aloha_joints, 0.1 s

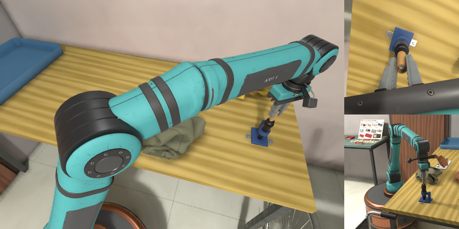R joints 56 21 74 0 84 -79, 509 -675 165, 0 0 -100, -39 92 0, 17. Base. Camera 39 -353 653, 66 6 -75, 10 -100 1
[0.984, 0.368, 1.295, -0.001, 1.474, -1.382, 0.16, 0.000, 0.000, 0.000]

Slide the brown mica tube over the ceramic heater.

[0.984, 0.367, 1.311, 0.000, 1.460, -1.382, 0.13, 0.000, 0.000, 0.000]
